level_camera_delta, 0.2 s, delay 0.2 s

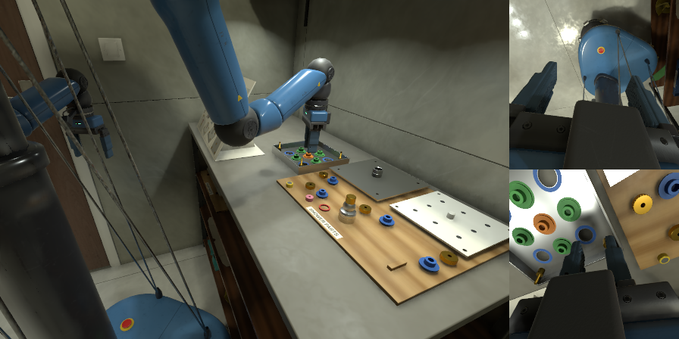R 183 296 743, 0 100 0, 7 0 -100, 30. L -527 331 752, 0 100 0, 100 0 -9, 94. Base. Camera 377, 1 46 89, 100 -1 0

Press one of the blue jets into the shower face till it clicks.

R541501412500551500500 L500500500 B500500500
